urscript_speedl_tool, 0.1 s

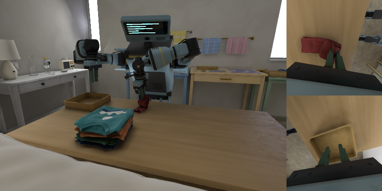R -306 180 1001, -1 100 0, -39 0 -92, 28. L -2 278 975, 13 97 22, 46 -25 85, 8. Base. Camera 354, 0 27 96, 100 0 0

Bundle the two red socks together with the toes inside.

speedl(in_tool([0.000, 0.000, 0.000, 0.00, 0.00, 0.00]), a=5) # right
rq_move(189) # right
speedl(in_tool([-0.006, -0.067, -0.028, -0.41, 0.13, -0.24]), a=5) # left
rq_move(242) # left
set_base([0.000, 0.000, 0.00])
